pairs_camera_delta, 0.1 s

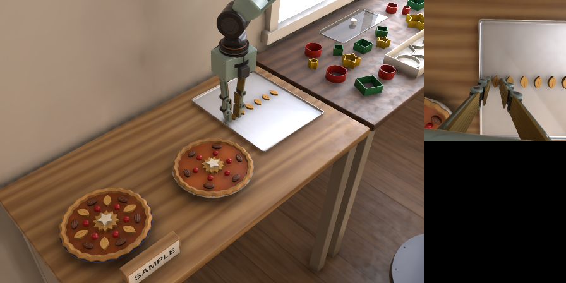R 68 -99 1550, 1 74 67, 83 -38 41, 27. Camera 998, -1 -74 -67

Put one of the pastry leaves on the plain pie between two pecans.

position x=+1 y=+2 z=+1 rotation rx=+0.0 ry=-0.1 rz=+0.1
